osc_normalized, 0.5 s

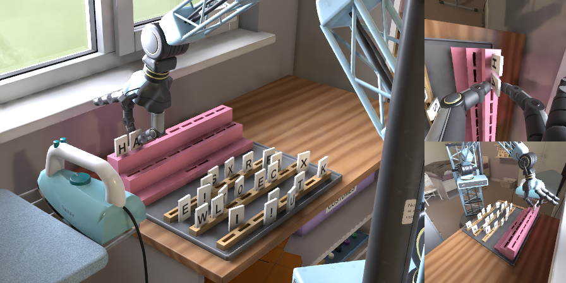R 795 431 155, 28 22 -93, 74 57 36, 18, tips 0 -21 176, 30 127 155, 0 20 178, -30 127 155. Camera -621 545 823, 88 -19 -44, -20 -98 2

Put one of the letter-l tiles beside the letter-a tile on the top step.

[-0.241, -0.189, 0.174, -0.012, 0.007, 0.014, 0.77, 0.000, 0.000, 0.000, 0.000, 0.000, 0.000, 0.000, 0.000, 0.000, 0.000, 0.000, 0.000]
